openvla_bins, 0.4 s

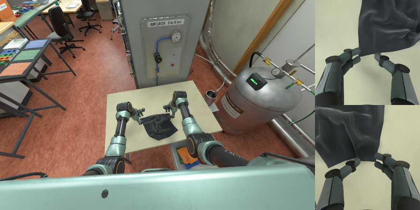R 94 69 874, -20 52 83, -29 -84 46, 32, tips 0 -25 145, 12 24 147, -12 24 146. L -126 105 843, 29 37 88, 27 85 -44, 32, tips 0 25 145, 12 -24 147, -12 -24 146. Base. Head -3 55. Camera 1606, 0 -57 -82

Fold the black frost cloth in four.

129 125 135 124 138 135 66 128 128 128 128 128 128 128 128 128 131 128 136 124 129 125 66 128 128 128 128 128 128 128 128 128 128 128 128 128 128
